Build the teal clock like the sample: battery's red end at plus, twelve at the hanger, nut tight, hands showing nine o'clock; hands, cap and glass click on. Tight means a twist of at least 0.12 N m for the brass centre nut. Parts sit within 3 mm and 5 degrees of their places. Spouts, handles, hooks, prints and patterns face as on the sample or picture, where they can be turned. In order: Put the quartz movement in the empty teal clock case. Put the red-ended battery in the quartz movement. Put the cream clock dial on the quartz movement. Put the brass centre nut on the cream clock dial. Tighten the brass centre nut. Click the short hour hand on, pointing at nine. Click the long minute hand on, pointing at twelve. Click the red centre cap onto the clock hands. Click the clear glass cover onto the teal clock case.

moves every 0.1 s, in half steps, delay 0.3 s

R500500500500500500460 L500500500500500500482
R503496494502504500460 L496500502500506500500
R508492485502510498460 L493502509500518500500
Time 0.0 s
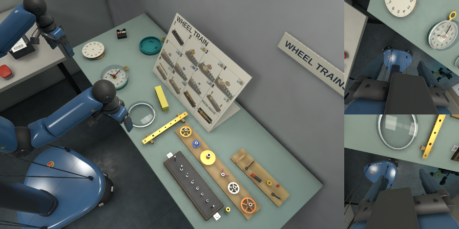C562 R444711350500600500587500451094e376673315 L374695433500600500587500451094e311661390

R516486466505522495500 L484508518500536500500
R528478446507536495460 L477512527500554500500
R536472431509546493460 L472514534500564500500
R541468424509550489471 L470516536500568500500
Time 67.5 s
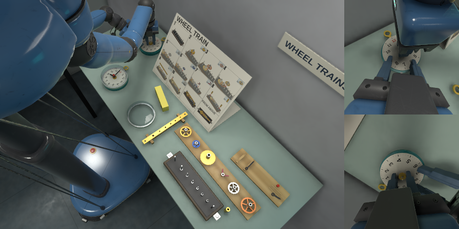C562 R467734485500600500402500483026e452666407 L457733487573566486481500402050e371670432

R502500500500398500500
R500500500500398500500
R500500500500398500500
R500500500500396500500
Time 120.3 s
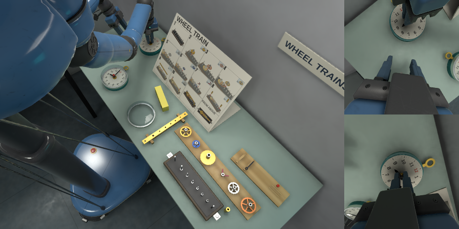C562 R466732487501600500597499526011e452665408 L433723493540591492481500402050e367673430

R500500498498494502500 L500500500500500500526
R500496500498488502510
R500496502500492500500
hold
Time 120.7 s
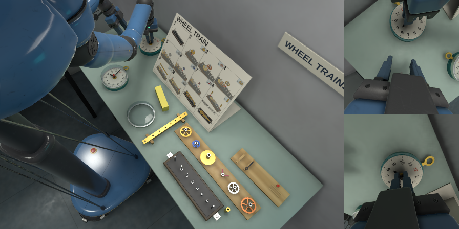C562 R466732487501600500598499518011e451665408 L434723493540591492481500402050e367673430

L500498498
R502498498500498500500 L502498498
R505496491500486500500 L512502497499500494500
R510494485500470500500 L526504495498500484500
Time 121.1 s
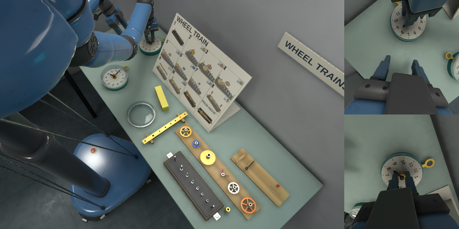C562 R466732487500600500597500523021e452665409 L433723493540591492481500402068e367673430

R508494487502446500500 L541508489495500474500
R503498494500424500500 L555512485492500469500
R500500500500416500500 L563512484494502465500
R500498502500420500500 L563510486493502463500
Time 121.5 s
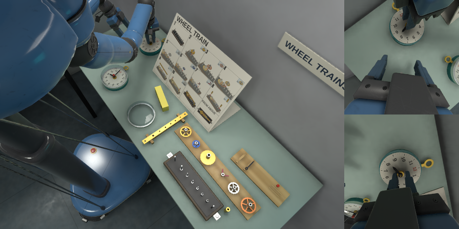C562 R467731485500600500592500539021e452666407 L438724492547588491481500402076e367673429

R500500500500450500500 L563510486493500463500
L561510485494500465500
R500500498500498500500 L549512488494500470500
L533514492495500478500
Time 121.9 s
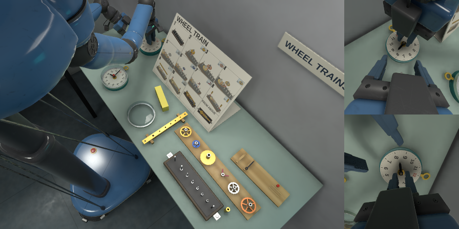C562 R467731485500600500555500584021e452667406 L451727489569571486480500402076e368673430

R500498500 L517516494499500488500
L506518497
L500516500
L500512500
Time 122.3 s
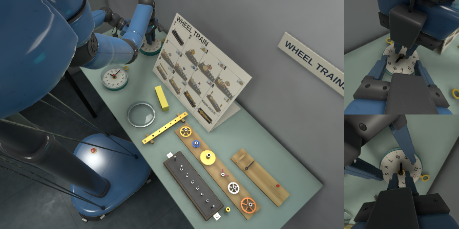C562 R467731484500600500552500585021e452667406 L460730486581556483480500402076e371670433

hold
L498506498
hold
hold
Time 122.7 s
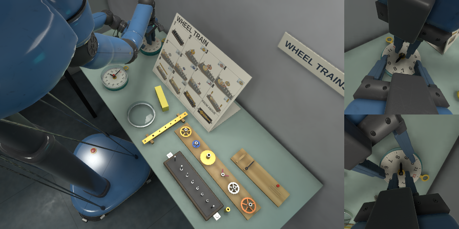C562 R467731485500600500553500585021e452667406 L461732486582555484480500402076e372668435

hold
hold
R500502500
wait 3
R500506500 L500508498
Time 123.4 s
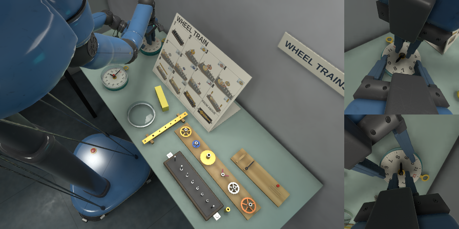C562 R467731485500600500553500585021e452667406 L461732487582555484480500402076e372668435

R500508500500500500479 L500512498
R500506500 L498516496
L498518496
R500502502
hold
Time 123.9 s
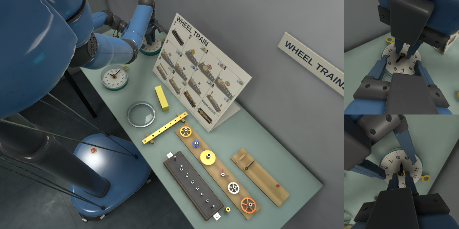C562 R467732484500600500553500585021e452667406 L461732487582555484480500402076e373667436

hold
hold
hold
hold
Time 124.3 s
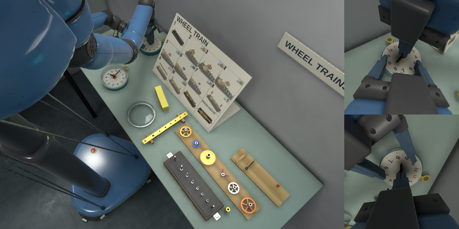C562 R467732484500600501553499585002e452667406 L461732487582554484480500402076e373666436

R500502502
R500500502500500500518
hold
hold
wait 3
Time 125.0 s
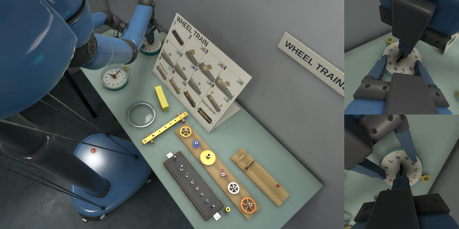C562 R467732484500600501553499585018e452667406 L461732487582554484480500402076e373667436

R502502502
R502506502
R502510502498500500480
hold
hold
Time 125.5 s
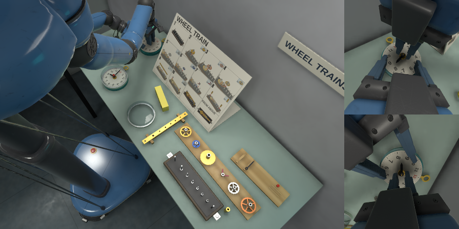C562 R467732484500600501553499585020e452667406 L461732487582554484480500402076e373667436

hold
hold
hold
hold
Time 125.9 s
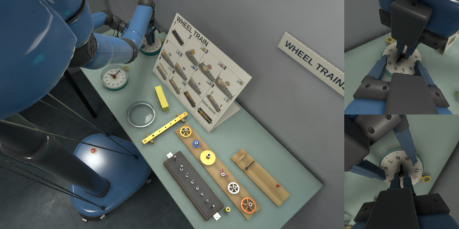C562 R467733484500600500553500585012e452667407 L461732487582554484480500402076e373667436

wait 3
R500504502
hold
hold
R500500502
R502496502
R502492502
R500488502
R500486502
R500482502
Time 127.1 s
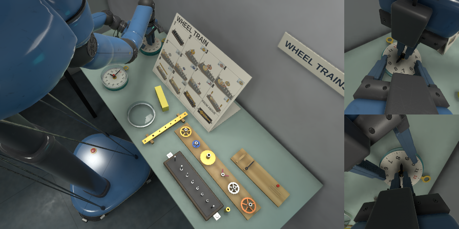C562 R467733484500600500553500585011e452667406 L461732487582554484480500402076e373667436

hold
hold
hold
hold
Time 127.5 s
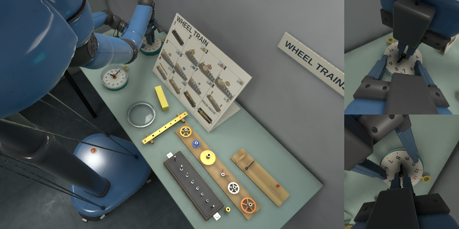C562 R467730485500600500553500585011e452667406 L461732487582554484480500402076e373667436

R502504504
hold
R502496502 L497510494
R500488500 L497498494
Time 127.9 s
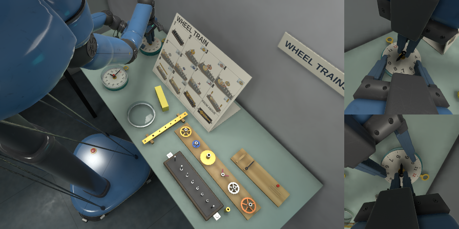C562 R467730484500600500553500585011e452667406 L461732487582554484480500402076e373667436

R500486500500504500500 L496490499501498508474
R500492500500512500500 L490488503502494514500
R500496500500518500500 L482492502504494516500
R498496498500524500500 L480498498504502518500
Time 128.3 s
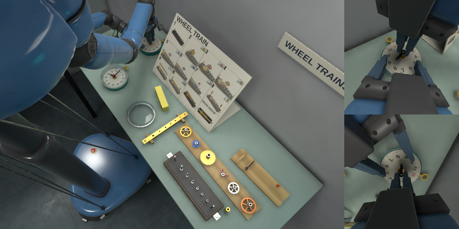C562 R467729484500600500553500585011e452667406 L460732486582555484480500402076e372668435

R498496498500528500500 L484504500504504514500
R498498498500530500500 L492508501
R500500500500526500500 L498512500500502502500
R500500500500518500500 L500512500
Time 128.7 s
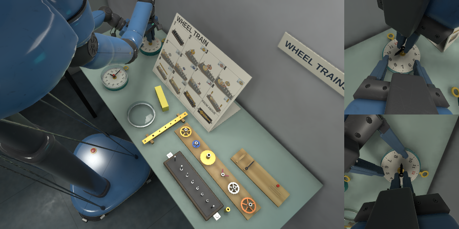C562 R467728485500600500563500577011e452667406 L457731487575564487482500402062e370672431

R500498500500512500500 L500508500
hold
hold
hold
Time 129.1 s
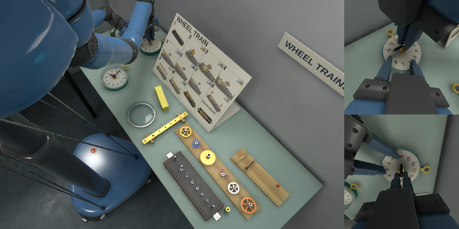C562 R467727484500600500577500564011e452667406 L457733487573567486481500402050e370671431

hold
R500510500
R500518498
R500520498
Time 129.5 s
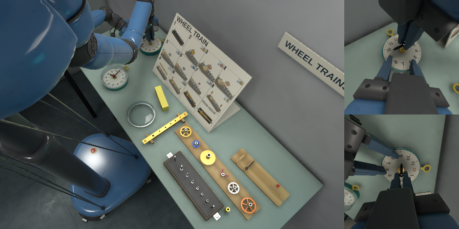C562 R467727484500600500578500562011e452667406 L456733487573567486481500402050e371671432

R500516500
R500510500
R500506500
R500504502
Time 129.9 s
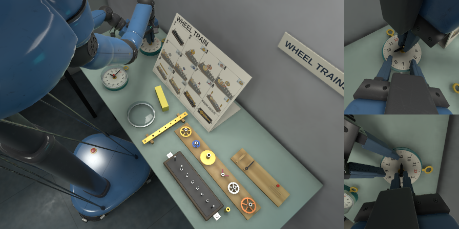C562 R467731484500600500578500562011e452667406 L456733487573567486481500402050e371671432

hold
R500500502
R498500500
hold
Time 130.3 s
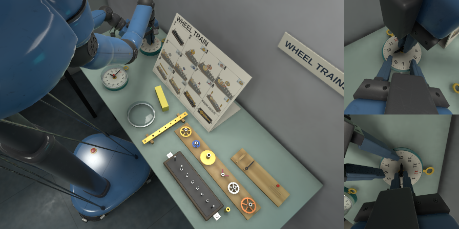C562 R467732484500600500578500562011e452667406 L456733487573567486481500402050e371671432

R500502498
hold
R502500500
hold
R502500502
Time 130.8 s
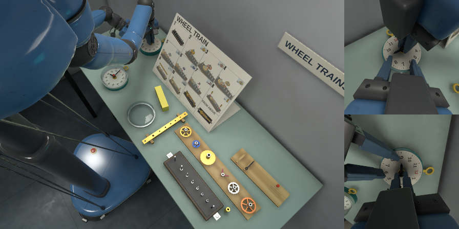C562 R467732484500600500578500562011e452667406 L456733487573567486481500402050e371671432

R500504502
R500508500
R500506500
hold
hold
